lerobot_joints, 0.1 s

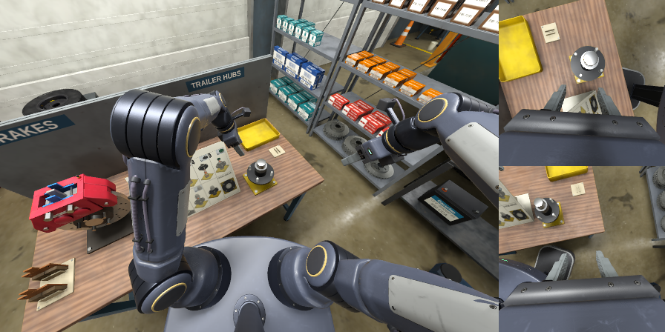R joints 24 -16 9 110 -3 64 140, 350 -317 384, 33 14 -93, 38 -93 0, 54. L joints -47 44 -47 89 36 60 89, 507 37 257, 5 -35 -94, -99 -15 0, 60. Torso joints 557. Base. Head 0 55. Camera 44 -1 780, 57 0 -82, 0 -100 0
{"right_j1.pos": 24.5, "right_j2.pos": -16.0, "right_j3.pos": 9.3, "right_j4.pos": 110.5, "right_j5.pos": -3.5, "right_j6.pos": 63.7, "right_j7.pos": 140.3, "right_grip.pos": 49, "left_j1.pos": -46.8, "left_j2.pos": 43.8, "left_j3.pos": -47.2, "left_j4.pos": 89.0, "left_j5.pos": 35.8, "left_j6.pos": 59.8, "left_j7.pos": 88.9, "left_grip.pos": 54, "t1.pos": 556.7, "forward.pos": 0.0, "left.pos": 0.0, "turn_left.pos": 0.0, "pan.pos": 0.0, "tilt.pos": 54.9}

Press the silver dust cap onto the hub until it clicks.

{"done": true}
